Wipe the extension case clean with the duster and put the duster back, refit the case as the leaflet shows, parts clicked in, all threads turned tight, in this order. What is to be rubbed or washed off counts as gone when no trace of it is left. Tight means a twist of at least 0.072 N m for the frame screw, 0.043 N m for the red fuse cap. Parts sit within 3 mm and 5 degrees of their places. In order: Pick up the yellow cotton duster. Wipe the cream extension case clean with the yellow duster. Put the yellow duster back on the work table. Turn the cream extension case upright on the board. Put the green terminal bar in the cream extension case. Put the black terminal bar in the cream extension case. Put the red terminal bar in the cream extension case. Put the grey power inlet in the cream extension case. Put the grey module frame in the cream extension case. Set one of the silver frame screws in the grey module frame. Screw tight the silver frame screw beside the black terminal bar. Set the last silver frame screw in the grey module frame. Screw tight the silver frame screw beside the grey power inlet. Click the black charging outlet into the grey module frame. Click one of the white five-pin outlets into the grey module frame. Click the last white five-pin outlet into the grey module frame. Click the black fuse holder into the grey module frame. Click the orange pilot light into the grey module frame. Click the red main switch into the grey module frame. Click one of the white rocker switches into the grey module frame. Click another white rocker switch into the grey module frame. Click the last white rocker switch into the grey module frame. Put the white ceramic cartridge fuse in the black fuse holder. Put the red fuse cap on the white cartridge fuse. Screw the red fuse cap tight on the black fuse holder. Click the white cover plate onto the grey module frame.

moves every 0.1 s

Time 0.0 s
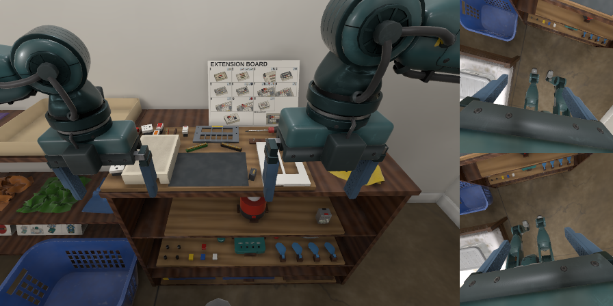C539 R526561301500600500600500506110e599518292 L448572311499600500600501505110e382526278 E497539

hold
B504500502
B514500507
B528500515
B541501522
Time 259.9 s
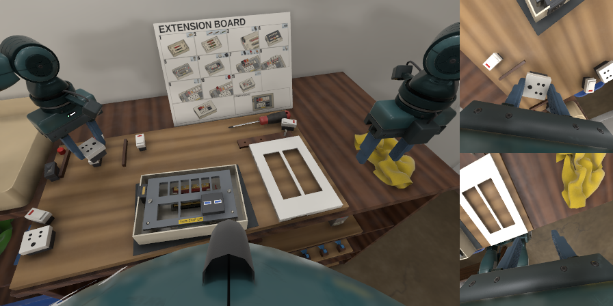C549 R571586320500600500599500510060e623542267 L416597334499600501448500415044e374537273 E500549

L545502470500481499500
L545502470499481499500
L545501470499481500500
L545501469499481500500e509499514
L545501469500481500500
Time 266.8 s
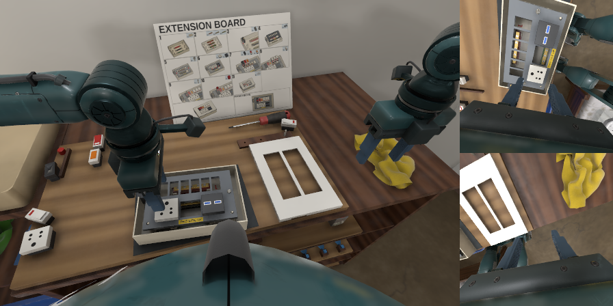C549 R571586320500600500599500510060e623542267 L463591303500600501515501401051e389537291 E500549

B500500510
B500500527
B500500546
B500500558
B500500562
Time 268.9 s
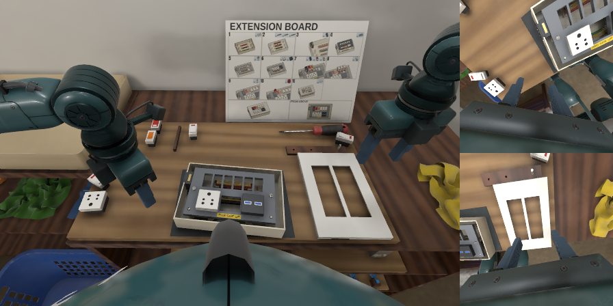C549 R571586320500600500599500510060e623542267 L453593305500600501573501432051e381538283 E500549

L483503503499469500500e489497487
L483503503500469500500
L483503504500469500500
L483504503500469500500
L483504503500469500500
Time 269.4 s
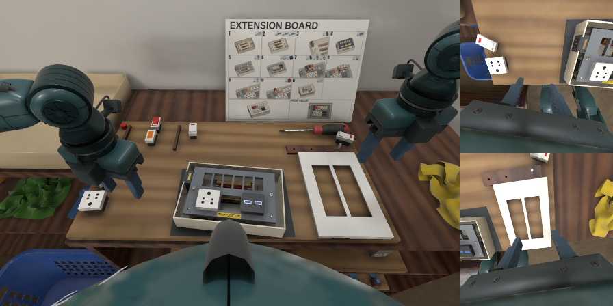C549 R571585320500600500599500510060e623541267 L444594306500600500598500481051e375538276 E500549

L483504503500469500500
L483504504499469501500
L484504504500469501500
L484504503500469500500
L483504502500469500500
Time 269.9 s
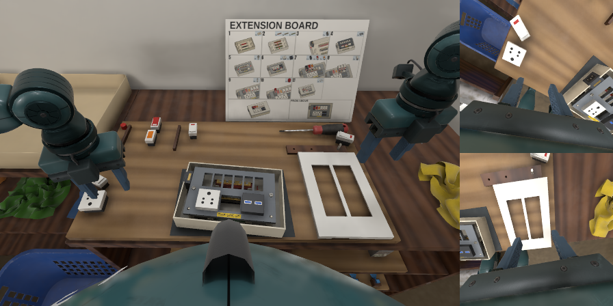C549 R571585320500600500599500510060e623541267 L435596308500600500593500537051e371539269 E500549

L483504503500469500500e493496487
L483504504500469500500e495498488
L483503504500469500500e495500488
L482504503500469501500e494499488
L483504503500469501500
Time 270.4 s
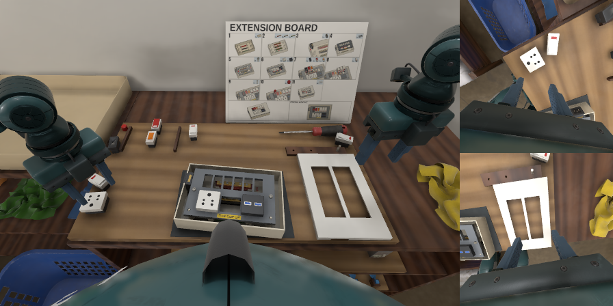C549 R571586320500600500599500511060e623542267 L426600309500600500559500581051e368539262 E500549

L484503504500469500500
L484504503500469500500
L483505503500470500500
L485506503500470501500
L487508503500473501500
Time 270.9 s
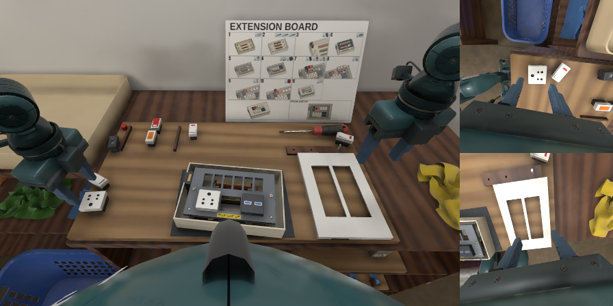C549 R571586320500600500599500510060e623542267 L417602311500600500507500600051e366539257 E500549

L492513502500483500500
L495515501
L497510500500499500500
hold
hold
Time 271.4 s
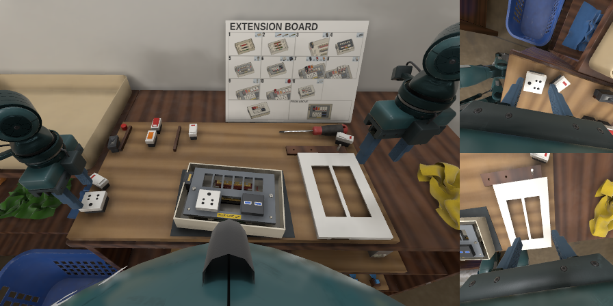C549 R571586320500600500599500510060e623542267 L415607311500600500492500600051e366540256 E500549

L500500500
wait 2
L500505499
L500511499
L500514499
L500514499
L500512500501500500500
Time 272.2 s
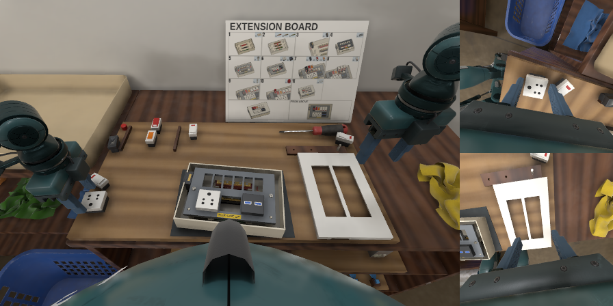C549 R571586320500600500599500510060e623542267 L415612311500600499492501600051e366542256 E500549

L500510500
L500506500
hold
hold
L500500500500500500460
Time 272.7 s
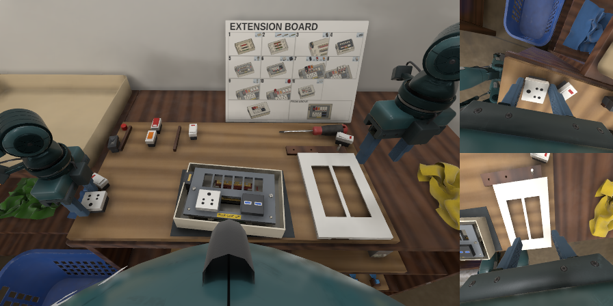C549 R571586320500600500599500510060e623542267 L414614311500600500492500600051e366542256 E500549

L500500500500500500460
L500500500500500500460
L500500500500500500490
L500500500500500500490
L500500500500500500490
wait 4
L500490500
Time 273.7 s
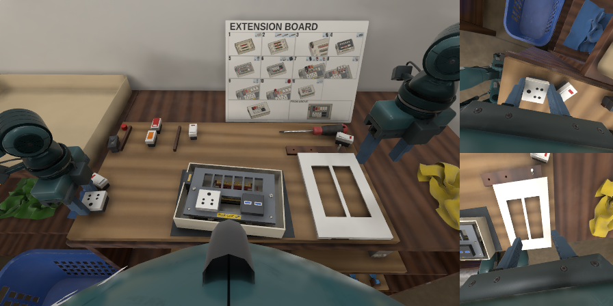C549 R571586320500600500599500510060e623542267 L414614311500600500492500600044e366542256 E500549

L500479500
L501466500
L502460500500501500500
L507464499499507500500
L513474499499514500500e502492509
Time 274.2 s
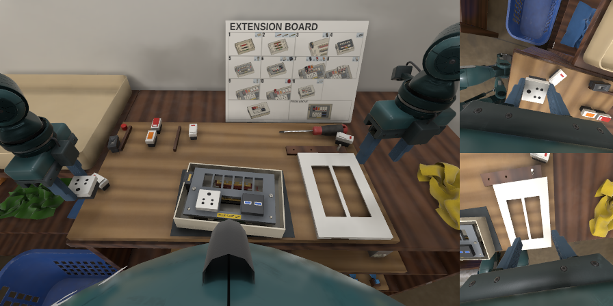C549 R571586320500600500599500510060e623542267 L417597311500600500498500600044e366539255 E500549

L520485499500522500500
L524493499500528500500
L526498499500531500500
L527500499500531500500
L528500498500531500500
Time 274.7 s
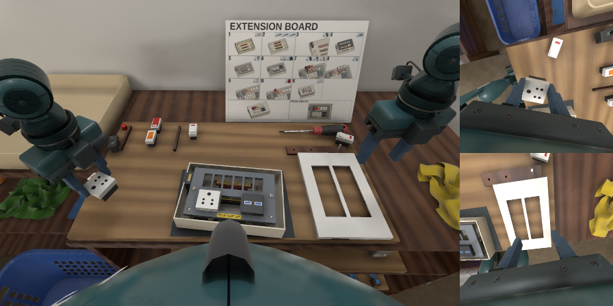C549 R571586320500600500599500510060e623542267 L430594310500600500548500588044e369538264 E500549

L528500498500531499500
L527500499500531499500
L527500499500531499500e514500522
L528500498500531500500e515499523
L528500498500531500500e516498523
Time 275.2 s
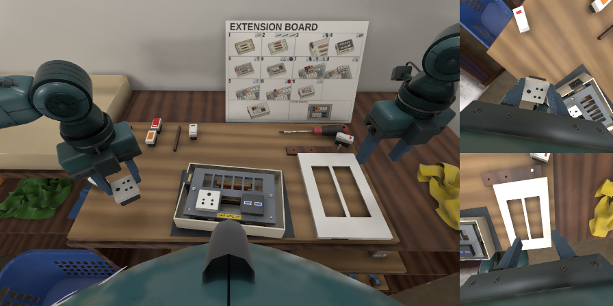C549 R571586320500600500599500510060e623542267 L444595310500600500587500549044e376539276 E500549

L528500498500531500500
L527500499500531499500
L528499499500531499500
L528500499500531500500
L528500499500531500500
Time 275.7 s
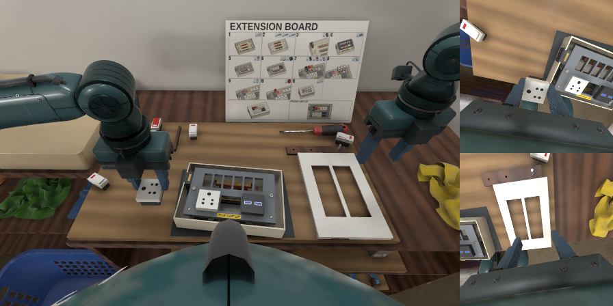C549 R571586320500600500599500510060e623542267 L459594309500600500600500494044e386539288 E500549

L527500498500531500500
L527500498500531499500
L528500499500531499500e525496518
L528500499500531500500e524498517
L528499499500531500500e525500516
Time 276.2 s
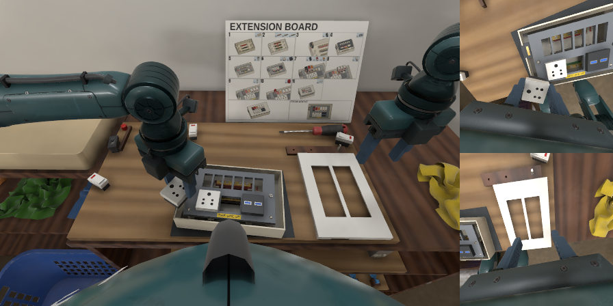C549 R571586320500600500599500510060e623542267 L473595309500600500581500442044e398540297 E500549

L528500498500531499500e524500514
L528500498500531499500
L528500498500531500500
L527500498500531500500
L527500499500531499500
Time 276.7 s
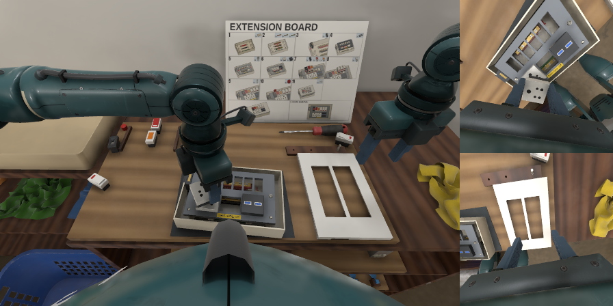C549 R571586320500600500599500510060e623542267 L488595308500600500537500407044e412540304 E500549

L527500499500531499500
L527501498500531499500
L525503498501530500500
L518508499501520500500
L510511500500510500500
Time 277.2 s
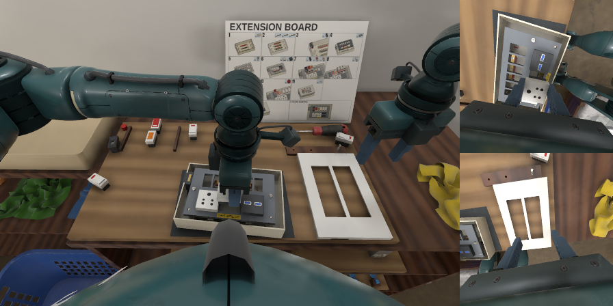C549 R571586320500600500599500510060e623542267 L499597307499600500492500400044e424541308 E500549

L503508500
L501503500
hold
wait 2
L499501500
L498503500501500499500
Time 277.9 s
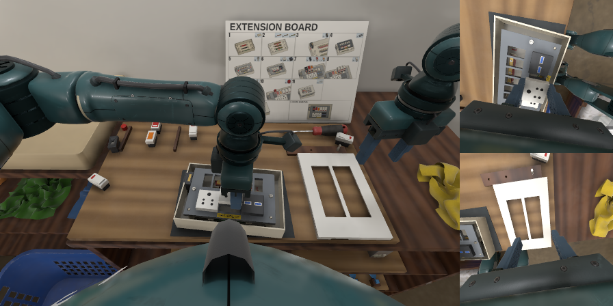C549 R571586320500600500599500510060e623542267 L500599307500600500490500400044e425542308 E500549

L498505499
L499505499501500499500
L500506499
L500506500
L500506500e500500500
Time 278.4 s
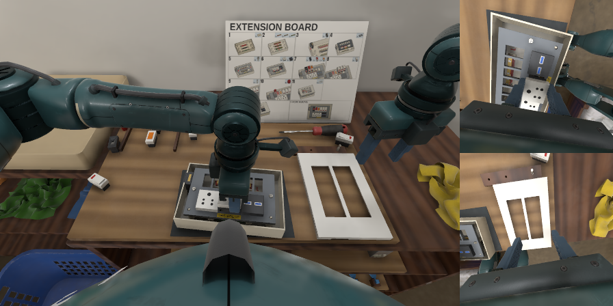C549 R571586320500600500599500510060e623542267 L499602307501600501490501400044e424544308 E500549

L500506500e501500500
L500505500e500501500
L500506500e501502500
L500506501
L500506500
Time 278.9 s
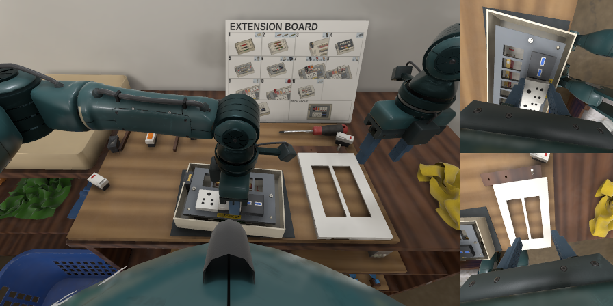C549 R571586320500600500599500510060e623542267 L499605307501600501490501400044e424544308 E500549

L500506500
L500506500
L500506500
L501506500
L501505500
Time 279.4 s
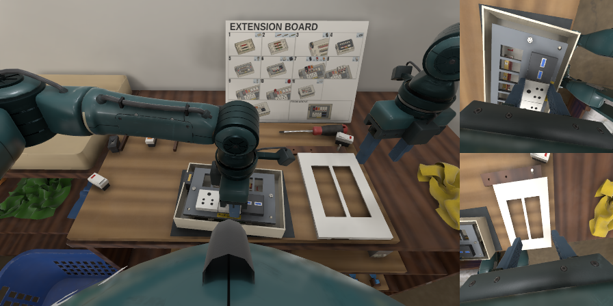C549 R571586320500600500599500510060e623542267 L499607307501600501490501400044e424546308 E500549

L500500500
hold
hold
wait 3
L500503500
L500506500500500501500
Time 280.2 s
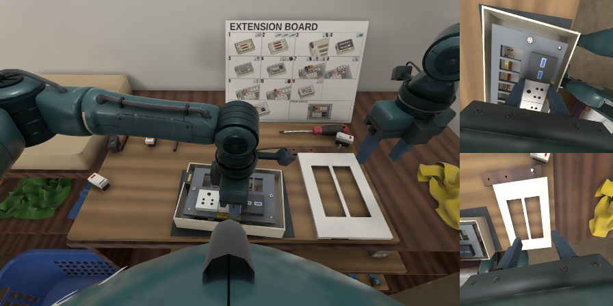C549 R571586320500600500599500510060e623542267 L499607307501600501490501400044e424546308 E500549

L500509500
L500512500
hold
L500510500
L500505500
L500499500
